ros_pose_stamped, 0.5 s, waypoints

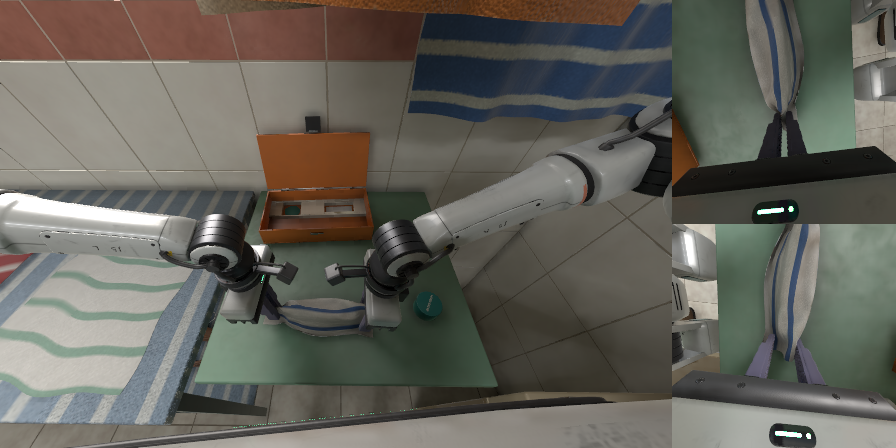R 314 -83 14, 0 8 -100, 99 -13 -1, 35. L 341 117 14, -1 -9 -100, -99 12 0, 9. Base. Head -4 49. Camera 147 -6 519, 66 -5 -75, -8 -100 0
right_pose: {position: {x: 0.3144, y: -0.0830, z: 0.0139}, orientation: {x: -0.750, y: -0.660, z: -0.029, w: 0.031}}
right_gripper: {position: 0.0352}
left_pose: {position: {x: 0.3407, y: 0.1174, z: 0.0141}, orientation: {x: 0.661, y: -0.749, z: 0.030, w: 0.031}}
left_gripper: {position: 0.0089}
base: {forward: 0.0000, left: 0.0000, turn_left: 0.000}
head: {pan: -0.077, tilt: 0.852}

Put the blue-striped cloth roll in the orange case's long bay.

right_pose: {position: {x: 0.3165, y: -0.0843, z: 0.0109}, orientation: {x: -0.750, y: -0.660, z: -0.031, w: 0.030}}
right_gripper: {position: 0.0224}
left_pose: {position: {x: 0.3412, y: 0.1184, z: 0.0111}, orientation: {x: 0.661, y: -0.749, z: 0.029, w: 0.031}}
left_gripper: {position: 0.0051}
base: {forward: -0.0002, left: 0.0000, turn_left: 0.000}
